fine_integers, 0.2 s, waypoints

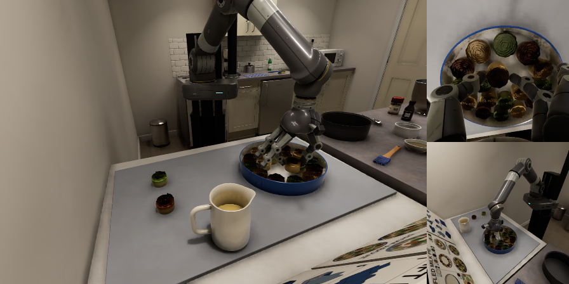R 592 357 89, 1 -3 -100, 16 -99 3, 46, tips 0 -36 176, 30 113 166, 0 33 178, -30 114 166. Base. Camera 1183 153 435, -90 -9 -43, -8 100 -4
59240,35661,8931,30967,2532,66,4581,0,-3588,17559,3034,11262,16636,0,3323,17770,-3034,11356,16595,0,0,0

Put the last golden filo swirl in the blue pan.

59259,35695,6722,30980,2540,104,3082,0,-3378,17517,3034,11252,16645,0,3030,17712,-3034,11324,16618,6,0,2
